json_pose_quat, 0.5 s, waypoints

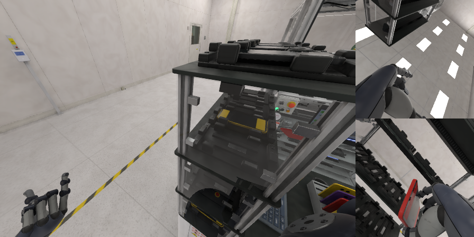R 290 -661 336, 48 27 -84, 55 66 52, 44, tips 15 13 125, 14 98 125, 6 45 62, -10 43 56, -22 42 51. L 405 244 351, 83 11 55, 14 91 -39, 72, tips 15 12 123, 15 -106 123, 6 -44 74, -10 -41 66, -22 -39 59. Base. Head -20 34. Camera 133 -31 680, 77 -28 -57, -34 -94 0
{"right": {"position": [0.290, -0.661, 0.336], "rotation": [0.183, 0.351, 0.891, 0.221], "gripper": 0.044, "thumb": [0.015, 0.013, 0.125], "index": [0.014, 0.098, 0.125], "middle": [0.006, 0.045, 0.062], "ring": [-0.010, 0.043, 0.056], "little": [-0.022, 0.042, 0.051]}, "left": {"position": [0.405, 0.244, 0.351], "rotation": [0.867, -0.143, 0.452, -0.153], "gripper": 0.072, "thumb": [0.015, 0.012, 0.123], "index": [0.015, -0.106, 0.123], "middle": [0.006, -0.044, 0.074], "ring": [-0.010, -0.041, 0.066], "little": [-0.022, -0.039, 0.059]}, "base": [0.000, 0.000, 0.000], "head": [-0.351, 0.601]}

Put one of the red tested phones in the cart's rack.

{"right": {"position": [0.283, -0.605, 0.292], "rotation": [0.260, 0.191, 0.927, 0.191], "gripper": 0.029, "thumb": [0.014, 0.036, 0.121], "index": [0.015, 0.075, 0.126], "ring": [-0.011, 0.042, 0.056], "little": [-0.022, 0.042, 0.050]}, "left": {"middle": [0.006, -0.044, 0.073], "ring": [-0.010, -0.040, 0.065], "little": [-0.021, -0.039, 0.059]}, "base": [0.000, 0.000, 0.001]}
